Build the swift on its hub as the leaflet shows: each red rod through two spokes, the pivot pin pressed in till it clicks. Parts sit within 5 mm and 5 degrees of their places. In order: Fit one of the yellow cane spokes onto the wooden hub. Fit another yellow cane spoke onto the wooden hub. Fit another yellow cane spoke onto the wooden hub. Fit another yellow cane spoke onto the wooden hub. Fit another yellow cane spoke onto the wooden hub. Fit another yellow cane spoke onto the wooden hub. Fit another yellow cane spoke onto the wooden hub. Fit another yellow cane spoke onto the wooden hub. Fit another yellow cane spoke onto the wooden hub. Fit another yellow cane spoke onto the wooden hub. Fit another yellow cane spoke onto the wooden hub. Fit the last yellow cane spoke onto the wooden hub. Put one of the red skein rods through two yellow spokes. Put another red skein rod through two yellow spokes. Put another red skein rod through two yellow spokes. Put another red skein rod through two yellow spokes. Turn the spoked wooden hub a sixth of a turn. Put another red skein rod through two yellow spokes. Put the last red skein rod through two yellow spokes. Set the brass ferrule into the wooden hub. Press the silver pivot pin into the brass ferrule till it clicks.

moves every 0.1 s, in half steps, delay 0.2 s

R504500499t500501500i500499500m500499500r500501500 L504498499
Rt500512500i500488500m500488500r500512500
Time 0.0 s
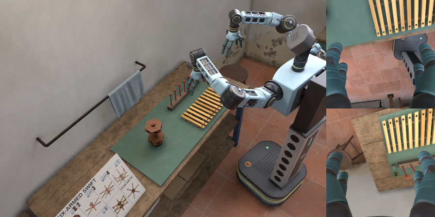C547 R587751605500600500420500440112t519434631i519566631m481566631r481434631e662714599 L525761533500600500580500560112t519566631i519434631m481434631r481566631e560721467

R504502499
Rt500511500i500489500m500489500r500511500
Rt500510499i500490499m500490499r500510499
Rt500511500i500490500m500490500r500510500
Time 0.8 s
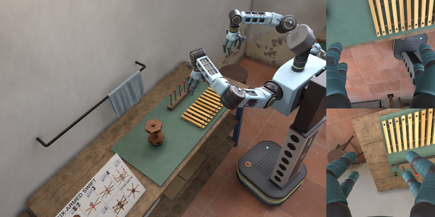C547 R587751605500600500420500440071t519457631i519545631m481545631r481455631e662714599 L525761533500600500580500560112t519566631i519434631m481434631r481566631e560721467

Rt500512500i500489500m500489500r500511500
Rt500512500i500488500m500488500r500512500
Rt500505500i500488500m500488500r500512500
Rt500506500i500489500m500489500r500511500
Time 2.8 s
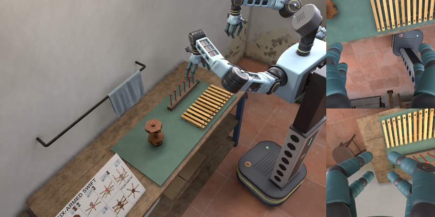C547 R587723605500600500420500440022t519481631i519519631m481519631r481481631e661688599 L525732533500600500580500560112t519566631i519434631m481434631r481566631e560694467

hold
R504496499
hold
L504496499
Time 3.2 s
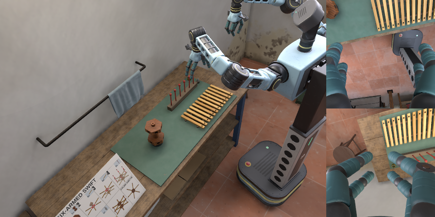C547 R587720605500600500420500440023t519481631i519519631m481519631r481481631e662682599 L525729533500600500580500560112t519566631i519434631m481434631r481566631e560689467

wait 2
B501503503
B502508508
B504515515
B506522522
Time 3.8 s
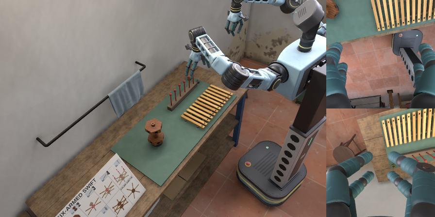C547 R587720605500600500420500440023t519481631i519519631m481519631r481481631e661682599 L525729533500600500580500560112t519566631i519434631m481434631r481566631e560689466

B508529529
B509534535
B511539540
B512544544
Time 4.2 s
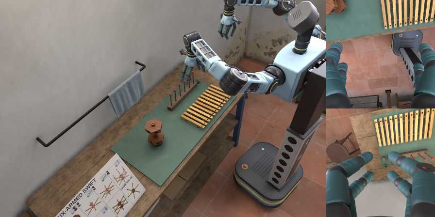C547 R573720596500600500424500435023t519481631i519519631m481519631r481481631e647682595 L516729521500600500576501565112t519566631i519434631m481434631r481566631e555689456

B512549548
B512552552
B513555555
B514557557
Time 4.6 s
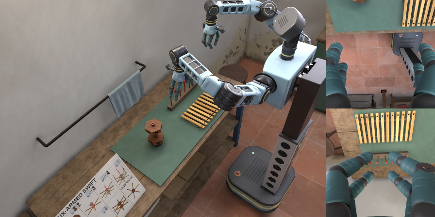C547 R545720575500600500434500425023t519481631i519519631m481519631r481481631e619682583 L498729492500600500566500575112t519566631i519434631m481434631r481566631e546689433

B514558558
B514558558
B514557558
B514555556
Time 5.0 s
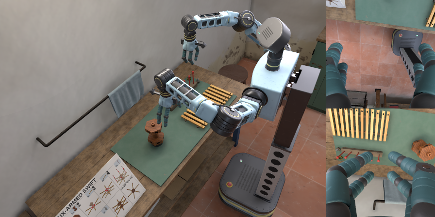C547 R513720541500600500448500415023t519481631i519519631m481519631r481481631e585682563 L482729452500600500552500585112t519566631i519434631m481434631r481566631e539689402

B513553554
B512550550
B512547547
B511542542
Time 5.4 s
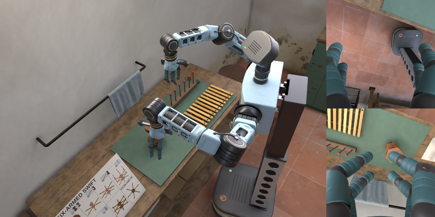C547 R489720503500600500463500407023t519481631i519519631m481519631r481481631e556682538 L473729410500600500537500593112t519566631i519434631m481434631r481566631e538689371

B510537537
B508531531
B507525525
B505518519
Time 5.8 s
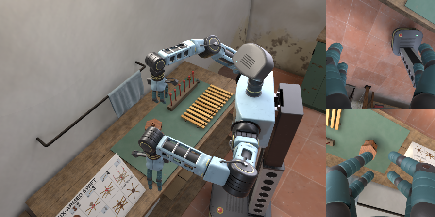C547 R474720471500600500476500403023t519481631i519519631m481519631r481481631e536682515 L471729377500600500524500597112t519566631i519434631m481434631r481566631e541689348

B503511512
hold
hold
hold
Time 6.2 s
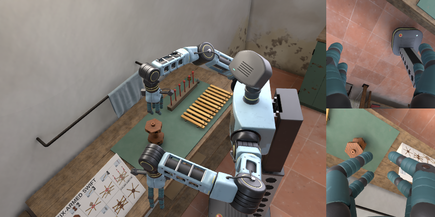C547 R469720456500600500482500402023t519481631i519519631m481519631r481481631e529682504 L472729362500600500518500598112t519566631i519434631m481434631r481566631e543689337

hold
hold
hold
hold
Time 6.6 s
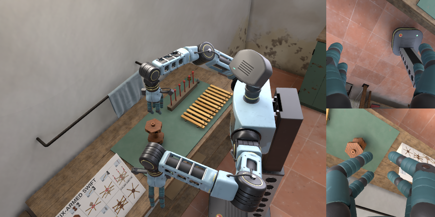C547 R470720458500600500481500402023t519481631i519519631m481519631r481481631e529682504 L473729363500600499518501598112t519566631i519434631m481434631r481566631e543689337

hold
hold
hold
hold
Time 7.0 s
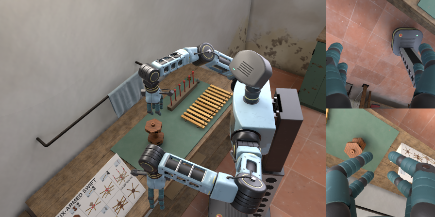C547 R469720457500600500482500402023t519481631i519519631m481519631r481481631e529682503 L472729362500600500518500598112t519566631i519434631m481434631r481566631e543689337

hold
E499500
E487501
E464503
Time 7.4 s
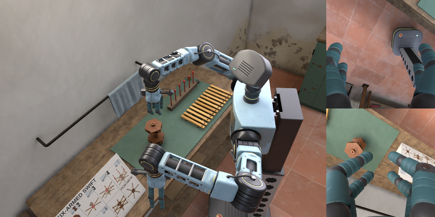C547 R470720457500600500482500402023t519481631i519519631m481519631r481481631e528682503 L472729362500600500518500598112t519566631i519434631m481434631r481566631e543689337

E432506
E401509
E375511
E357513
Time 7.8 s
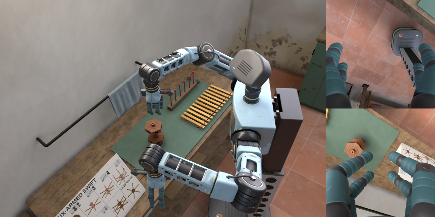C547 R470720457500600500482500402023t519481631i519519631m481519631r481481631e528682504 L472729362500600500518500598112t519566631i519434631m481434631r481566631e543689337

E348513
E349513
E360512
E381510
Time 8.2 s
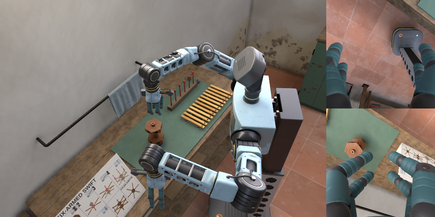C547 R470720457500600500482500402023t519481631i519519631m481519631r481481631e528682503 L472729362500600500518500598112t519566631i519434631m481434631r481566631e543689337

E410508
E445505
hold
hold
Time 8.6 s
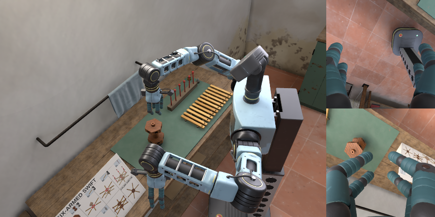C547 R470720457500600500482500402023t519481631i519519631m481519631r481481631e529682503 L472729362500600500518500598112t519566631i519434631m481434631r481566631e543689337

hold
hold
hold
hold
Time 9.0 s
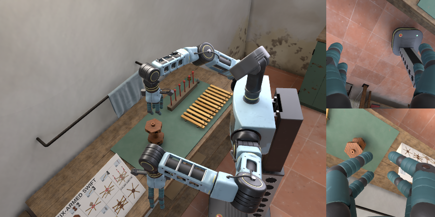C547 R470720457500600500482500402023t519481631i519519631m481519631r481481631e528682503 L472729362500600500518500598112t519566631i519434631m481434631r481566631e543689337

hold
R502504507
R495518522498504499500
R487540544498508496500e481522536
R477570572496512492500e472538562
R473604599496516489500e465556590
R475638622496518489500e464576616
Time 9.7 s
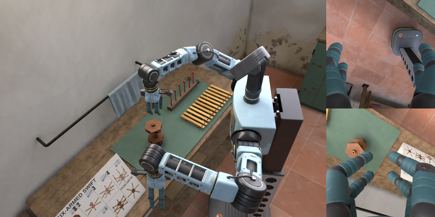C547 R468724461501600499479500402023t519481631i519519631m481519631r481481631e528683506 L473729362500600500518500598112t519566631i519434631m481434631r481566631e543689337

R487670639497522487500e475598635
R506696650496524489500e489620649
R529714656496526492500e513640658
R558722656497528495500e543650659
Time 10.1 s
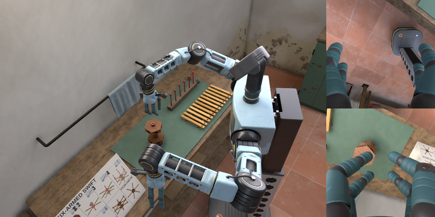C547 R464747481508600496468499405023t519481631i519519631m481519631r481481631e522694524 L472729363500600500518500598112t519566631i519434631m481434631r481566631e543689337

R586720651498528499500e573650651
R611708643500528503500e606636639 Le497496503
R629686632503528505500e628616621
R644656618505526507500e646596602
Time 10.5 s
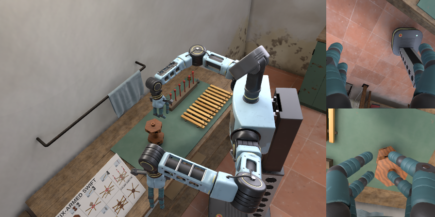C547 R473784506510599493454498411023t519481631i519519631m481519631r481481631e527717551 L472729363500600500518500598112t519566631i519434631m481434631r481566631e543689337

R645626604506524508500e649568581
R639594586509520508500e641538562
R623568570511516509500e625520543
R603544554509512508500e604506528
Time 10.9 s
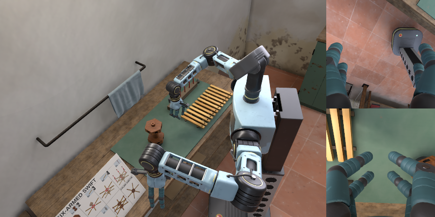C547 R495810525505600494441498419023t519481631i519519631m481519631r481481631e550735569 L473729363500600500518500598112t519566631i519434631m481434631r481566631e543689337

R580528538509508505500e580500519
R553516523506506502500
R528508513
R512502505
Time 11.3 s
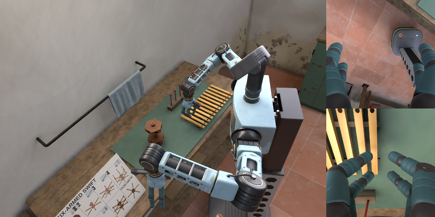C547 R511817534500600499436499423023t519481631i519519631m481519631r481481631e569737576 L473729363500600500518500598112t519566631i519434631m481434631r481566631e543689337

hold
hold
hold
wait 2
R503498500
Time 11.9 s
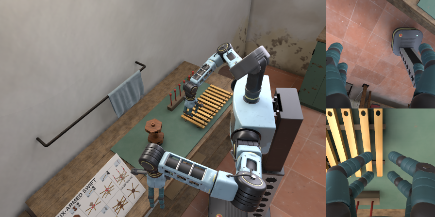C547 R514818535500600500435500424023t519481631i519519631m481519631r481481631e572737576 L473729363500600500518500598112t519566631i519434631m481434631r481566631e543689337

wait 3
R503512500
R504530501
R504556501
R502574501
R502572501
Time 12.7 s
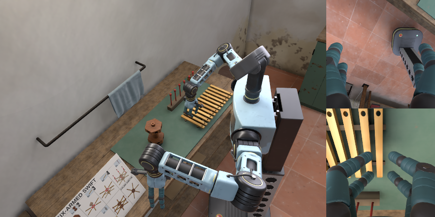C547 R514820535500600500435500424023t519481631i519519631m481519631r481481631e572737576 L473729363500600500518500598112t519566631i519434631m481434631r481566631e543689337

R503558500500500503500
R503534500
hold
hold
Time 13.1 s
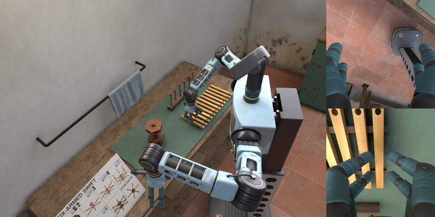C547 R514831535500600500435500424023t519481631i519519631m481519631r481481631e569741575 L472729363500600500518500598112t519566631i519434631m481434631r481566631e543689337

hold
hold
R500516500
R500532497
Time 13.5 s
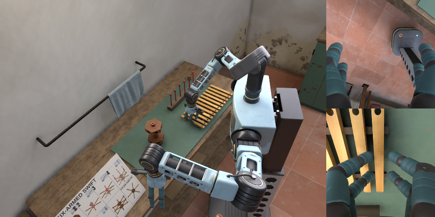C547 R514833535499600500435500424023t519481631i519519631m481519631r481481631e569742575 L473729363500600500518500598112t519566631i519434631m481434631r481566631e543689337

R500536497
R498532496t500505500i500495500m500495500r500505500
R497524495
R495518491500500500500t500504499i500493498m500493498r500507498
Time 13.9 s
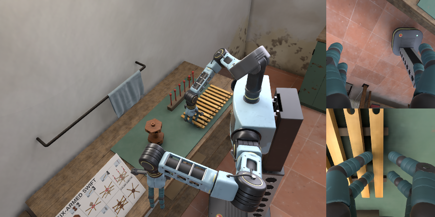C547 R514838535500600500435500424022t519481631i519519631m481519631r481481631e568744574 L473729363500600500518500598112t519566631i519434631m481434631r481566631e543689337

R496510492t500506498i500489496m500490496r500511496
R497502495t500508497i500488495m500488495r500512495
R498486496i500488496m500488496r500513495
R495468488500498500500t500509497i500488496m500487496r500514495
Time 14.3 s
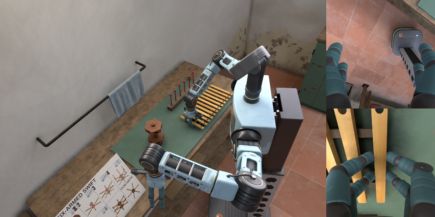C547 R513840534500600500435500424014t519484631i519514630m481515630r481485631e566746573 L473729363500600500518500598112t519566631i519434631m481434631r481566631e543689337

R485458465500488500500t500510497i500486495m500486495r500515495
R477456434500478500500t500510496i500485494m500485494r500516494e457502486
R467468405500468500500t500511496i500483493m500483493r500517493e432514473
R462478386500462500500t500511495i500482492m500482492r500518492
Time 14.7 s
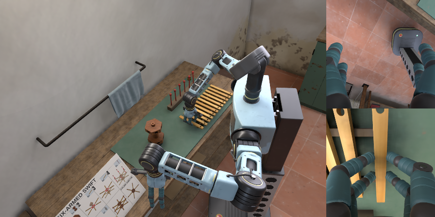C547 R511836530500600500438500422013t519486631i519515631m481515631r481485631e565745573 L473729363500600500518500598112t519566631i519434631m481434631r481566631e543689337

R458488375500456500500t500512495i500480491m500480491r500519491
R456490374500454500500t500513494i500479490m500479490r500521490
R450494378500454500500i500478490m500478490r500522490
R443494393499456502500t500514494i500477489m500477489r500523489
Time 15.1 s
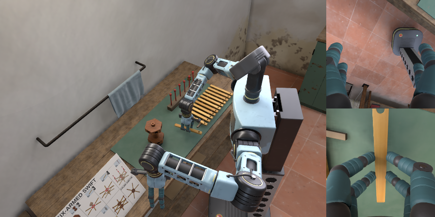C547 R504832512500600500456500410012t519486630i519515631m481514631r481486631e553749567 L472729363500600500518500598112t519566631i519434631m481434631r481566631e543689337

R440498428499466502500t500515494i500476488m500476488r500524488
R445500463499476502500t500515493i500475487m500475487
R463500488
R480498499
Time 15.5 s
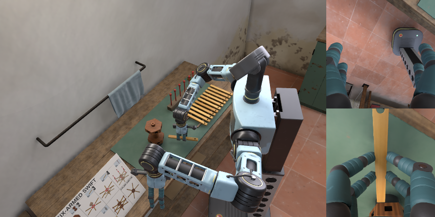C547 R495832496500600500478500402012t519486630i519514631m481514631r481486631e539753555 L472729362500600500518500598112t519566631i519434631m481434631r481566631e543689337

hold
Rt500516493i500474487m500474487r500525487
hold
hold
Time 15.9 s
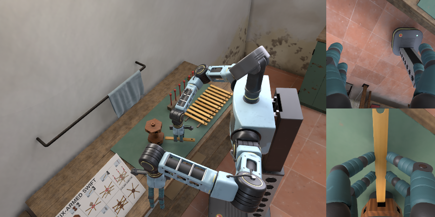C547 R491832495500600500482500402012t519486630i519514631m481514631r481486631e536754552 L473729363500600500518500598112t519566631i519434631m481434631r481566631e543689337

R496500502499498502500
R490498502497498503500
R485498503497498503500
R482498503
R475498505
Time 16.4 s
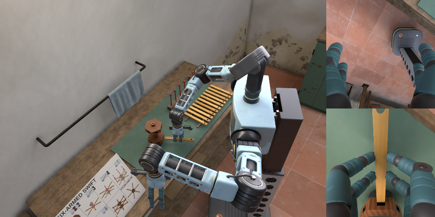C547 R490832495499600499483499402012t519486630i519514631m481514631r481486631e536754552 L472729362500600500518500598112t519566631i519434631m481434631r481566631e543689337

R471498507t500515493i500475487m500475487
R468498507
R469498506499500502500
R476500507
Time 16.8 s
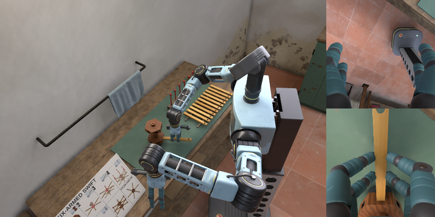C547 R485832496499600499483499401012t519486630i519514631m481514631r481486631e535753551 L472729362500600500518500598112t519566631i519434631m481434631r481566631e543689337

R485500506t500512495i500480491m500480491r500520491
Rt500504499i500493498m500493498r500507498
Rt500499500i500501500m500501500r500499500
Rt500497500i500503500m500503500r500497500
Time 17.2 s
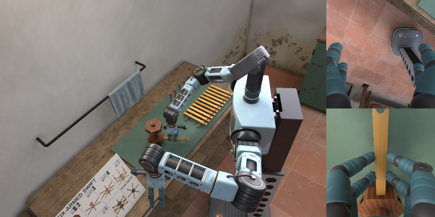C547 R481832497498600498483498401012t519486630i519515631m481514631r481486631e534753550 L472729362500600500518500598112t519566631i519434631m481434631r481566631e543689337

Rt500496500i500505500m500504500r500495500
hold
Rm500503500
Rt500498500m500503500r500498500
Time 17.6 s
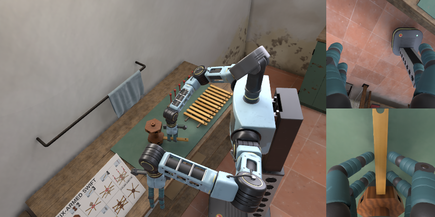C547 R481832497498600498483498401020t519482630i519518631m481518631r481482631e533753549 L472729362500600500518500598112t519566631i519434631m481434631r481566631e543689337

Ri500501500
Rt500498501r500499500
Ri500501500r500499500
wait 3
R503480500t500502499i500498499m500498499r500502499e495486503
R506462505i500498500m500498500r500502500
R522452523500508500500t500501500r500501500
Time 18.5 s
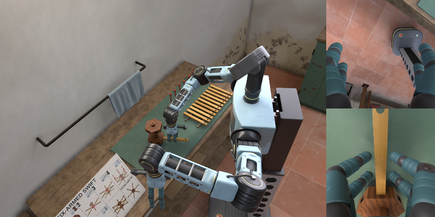C547 R481832497498600498483498401026t519479631i519521631m481521631r481479631e533753549 L472729362500600500518500598112t519566631i519434631m481434631r481566631e543689337

R543454548501516498500
R566470575501526498500
R580488594501532498500
R590504605501536498500
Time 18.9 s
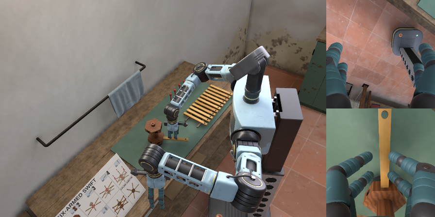C547 R484826500498600499479498402023t519480631i519519631m481519631r481480631e536750554 L472729362500600500518500598112t519566631i519434631m481434631r481566631e543689337

R593514607500538497500
R593520607500540497500
R593522607500538497500
R593526605501538498500
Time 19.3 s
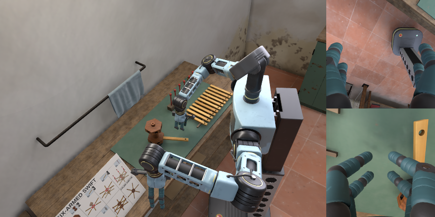C547 R497825516498600499461499408023t519480631i519519631m481519631r481480631e551747567 L473729363500600500518500598112t519566631i519434631m481434631r481566631e543689337

R588532601503534497500
R572532582503528497500
R554530560501518498500
R533520535
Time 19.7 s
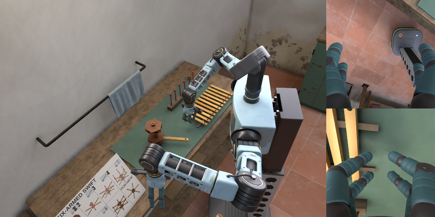C547 R512829533499600500442499418023t519480631i519519631m481519631r481480631e568742574 L473729363500600500518500598112t519566631i519434631m481434631r481566631e543689337

R517510517500506500500
hold
hold
hold
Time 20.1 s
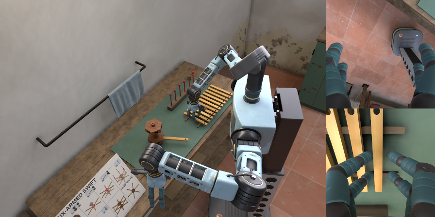C547 R519833541500600500436500423023t519480631i519519631m481519631r481480631e575739576 L473729363500600500518500598112t519566631i519434631m481434631r481566631e543689337

R503516500
R504532501500498500500
R503538500
R501532498t500505500i500495500m500495500r500505500
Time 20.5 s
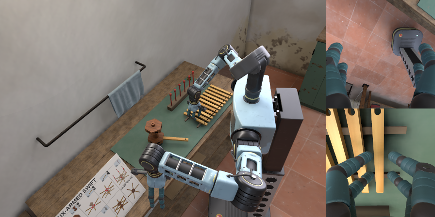C547 R519834541500600500435500424023t519480631i519519631m481519631r481480631e575740576 L473729363500600500518500598112t519566631i519434631m481434631r481566631e543689337

R500524497500500500500e483506496
R498516496e483504496
R498510496t500509497i500486495m500486495r500513495e487504497
R500502497t500517492i500474487m500474487r500525487
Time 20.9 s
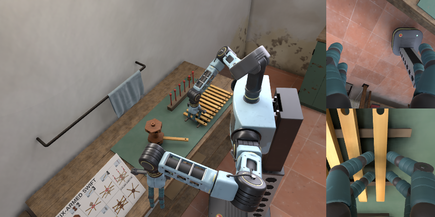C547 R519840541500600500436500424016t519484631i519516631m481516631r481483631e573742575 L473729363500600500518500598112t519566631i519434631m481434631r481566631e543689337

R498484496t500519491i500473485m500473485r500528485
R495466493500498500500t500516492i500477488m500477488r500523488
R485458493500486500500t500514494m500478489r500522490
R475460492500474500500t500514493m500477488r500523489
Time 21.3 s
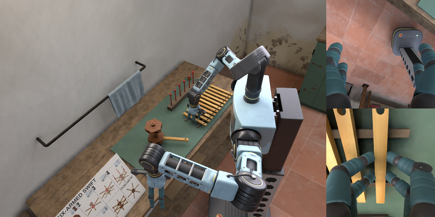C547 R518839540500600500435500424012t519486630i519514631m481514631r481485630e572742575 L473729363500600500518500598112t519566631i519434631m481434631r481566631e543689337

R467472493500462500500t500516492i500475486m500475486r500525487
R461482494500456500500
R460492495500454500500t500519491i500471483m500472483r500529484
R460496495500452500500t500521489i500468480m500468480r500532481
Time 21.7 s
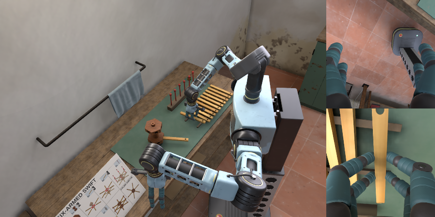C547 R514833539500600500448500415012t519486630i519514630m481513631r481485630e571741575 L473729363500600500518500598112t519566631i519434631m481434631r481566631e543689337

R461496497500452500500t500522489i500467480r500533480
R461496497500452500500i500467479m500467479
R461496497500452500500
R461498497500452500500
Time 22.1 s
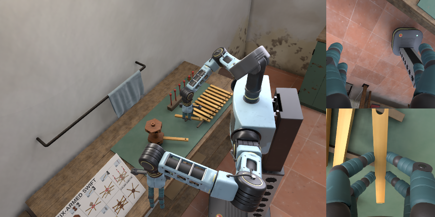C547 R507833538500600500473500404011t519486630i519513630m481513630r481486630e566742574 L472729363500600500518500598112t519566631i519434631m481434631r481566631e543689337

R460496495502452501500r500533479
R460496495500452500500
R461496497500452500500
R461498497499452502500
